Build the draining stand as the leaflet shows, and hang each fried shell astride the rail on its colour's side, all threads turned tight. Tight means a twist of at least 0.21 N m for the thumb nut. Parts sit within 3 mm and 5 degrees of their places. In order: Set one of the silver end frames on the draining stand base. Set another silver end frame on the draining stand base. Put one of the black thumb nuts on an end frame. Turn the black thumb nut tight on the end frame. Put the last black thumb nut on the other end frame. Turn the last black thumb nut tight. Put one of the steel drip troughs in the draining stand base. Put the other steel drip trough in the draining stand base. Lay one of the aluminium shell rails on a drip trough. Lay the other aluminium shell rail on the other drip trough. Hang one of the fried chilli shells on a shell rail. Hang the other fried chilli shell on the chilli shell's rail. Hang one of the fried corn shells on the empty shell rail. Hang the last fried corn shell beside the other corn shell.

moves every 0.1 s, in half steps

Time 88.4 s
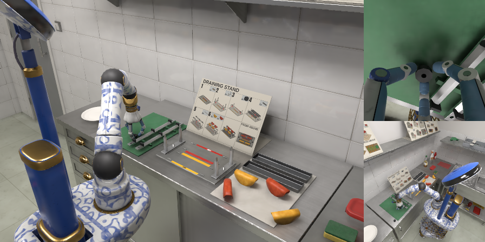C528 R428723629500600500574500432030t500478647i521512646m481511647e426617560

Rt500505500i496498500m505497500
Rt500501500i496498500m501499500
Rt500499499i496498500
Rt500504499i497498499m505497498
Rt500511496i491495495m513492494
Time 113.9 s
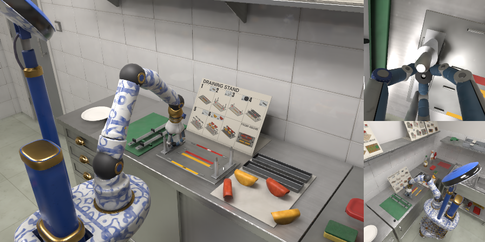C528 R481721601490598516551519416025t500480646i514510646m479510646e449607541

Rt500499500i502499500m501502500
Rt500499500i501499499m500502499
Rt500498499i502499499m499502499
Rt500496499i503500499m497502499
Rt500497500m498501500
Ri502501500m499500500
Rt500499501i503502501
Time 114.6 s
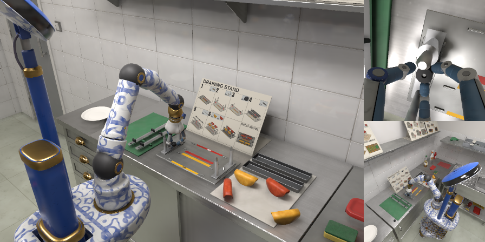C528 R480720601490598517551519416034t500475646i520511646m477514646e449607540

R500500500500496500500i503502501m500499501
R500500500500486500500
R502500501498472499500t500499500
R502500501498456499500
R502500501498448499500
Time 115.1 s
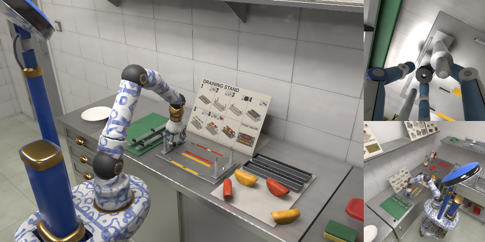C528 R480720601488598514567518428037t500474646i522513646m477513647e450608541

R502500501500446500500
R500498500502452501500
R500500500502464501500e520508498
R500500500500480500500
R500500500
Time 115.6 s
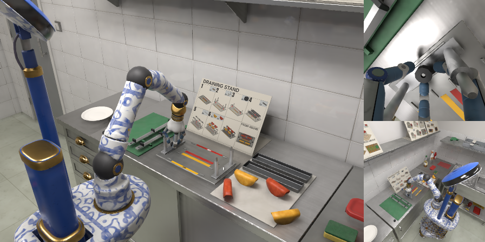C528 R480720601483598508588519457037t500473646i522513646m477513647e455610541

hold
Ri501500500
hold
Rt500505500i496498500m505498500
hold
Rt500505500i496497500m505497500
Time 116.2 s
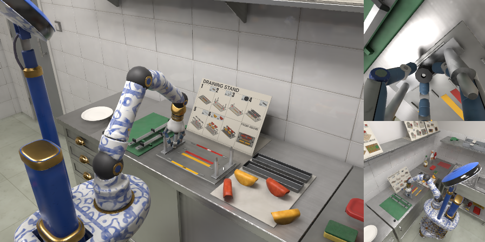C528 R480720601483598508588519457030t500478646i519512646m480512647e455610541

Rt500505500i496497500m501499499
Rt500499500i496497500
Rt500499500i496498500
Rt500502499i499500499m502499499
Rt500514495i486492492m516491493
Rt500523489i475486483m527485484
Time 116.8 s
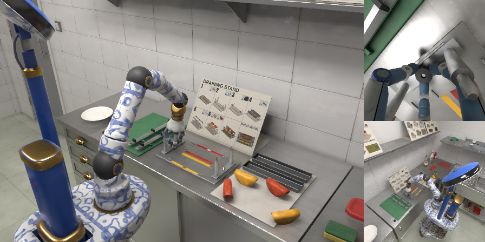C528 R480720601483598508588519457025t500480646i516509646m481511646e455610541

Rt500523488i474485482m528484482
hold
R501498498
hold
Ri474487483
Rt500524486i471485479m530482479
Rt500527484i468484475m533481475
R501498498502504501500t500529482i465482472m536479471
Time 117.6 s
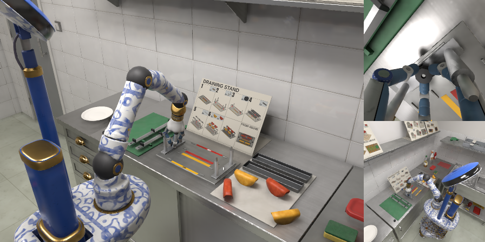C528 R480721601483598508588519457022t500481646i515508645m482511646e455610541

R501498498502512501500
R501498498500520500500
R500498497500522500500i465484473
R500498497500522500500t500527484i467486476m533480475
R501498498500522500500t500522488i472489482m527482482
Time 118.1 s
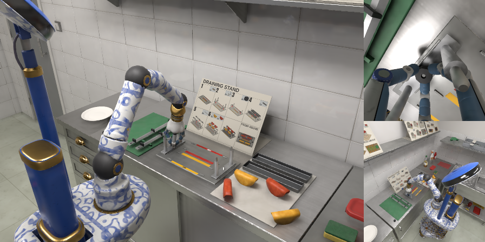C528 R480721601485598511580519443021t500481646i515507645m483511646e453609541

R500498500500522500500t500525486i469487478m530481478
R498498499500522500500t500528483i466485474m534479474
R500498497502522501500t500523487i471489481m528482480
R498498499502522501500t500521489i473490483m526483483
R498498499500522500500i473491483
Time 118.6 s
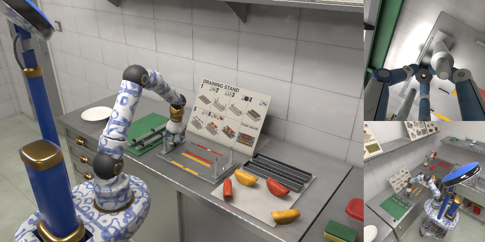C528 R480721601487598514567519428022t500481646i515507645m482511646e451608540

R498498499500522500500
R498498499500524500500t500522488i471489481m528482481
R498498499500522500500t500521489i473490483m526483483
R498498499500518500500
Rt500524487i469488480m529481479
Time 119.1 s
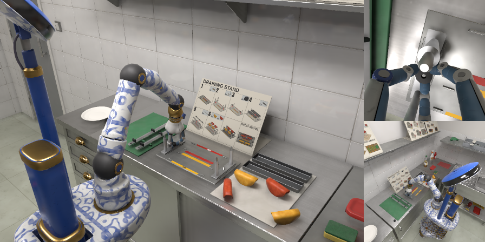C528 R480721601490598516553519417022t500481646i515508646m482511646e449607540

Rt500526484i466487476m532479475
Rt500529482i464485472m535478471
hold
Rt500515493i480492489m520487489
Rt500499500i500500501m500499500
Rt500499500i501500500m499500500
Rt500499500i501501500m499500500
Rt500499499i501501499m499500499
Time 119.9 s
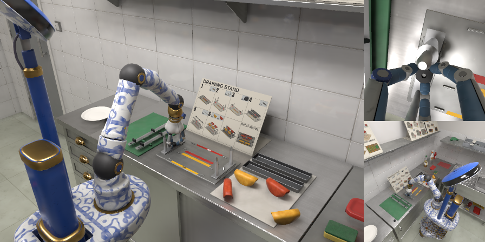C528 R480720601491598516551519416026t500479646i517508647m481512646e449607540

Rt500498499i501501499m498501499
Rt500495500i505504500m496502500
Ri506505501
Ri504503501m498500501
hold
